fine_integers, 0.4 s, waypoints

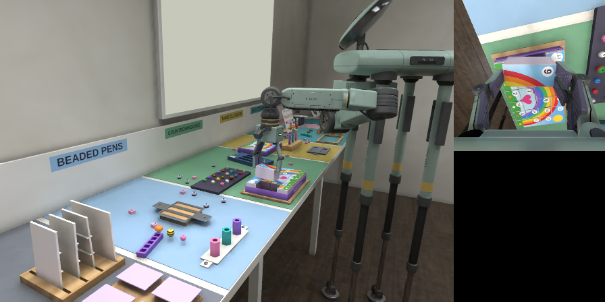R 538 327 122, 0 0 -100, 81 -59 0, 78. Base. Camera 614 1395 460, 7 -96 -26, -100 -7 1
53845,32669,12199,-27974,-14242,-60,7827,0,0,0

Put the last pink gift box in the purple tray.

53404,32131,10650,-26514,-16804,42,7555,13,21,0
